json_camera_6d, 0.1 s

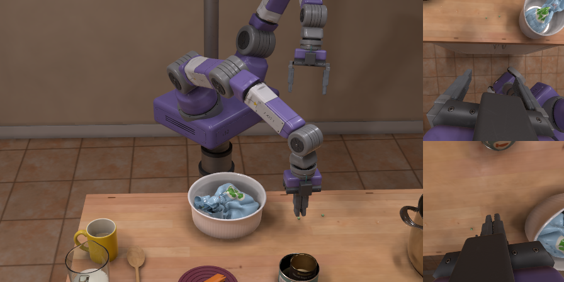R 246 192 1699, 1 87 49, -99 6 -10, 6. L 297 -160 1895, -6 98 19, -99 -8 12, 94. Camera 1159, 0 -84 -54
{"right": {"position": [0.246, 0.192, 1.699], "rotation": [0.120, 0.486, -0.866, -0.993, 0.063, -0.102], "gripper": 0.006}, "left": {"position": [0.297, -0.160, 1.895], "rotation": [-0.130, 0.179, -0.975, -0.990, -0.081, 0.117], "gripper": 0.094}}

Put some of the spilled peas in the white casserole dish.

{"right": {"position": [0.212, 0.163, 1.681], "rotation": [0.118, 0.488, -0.865, -0.993, 0.063, -0.100], "gripper": 0.006}, "left": {"position": [0.296, -0.160, 1.895], "rotation": [-0.131, 0.179, -0.975, -0.990, -0.081, 0.118], "gripper": 0.094}}
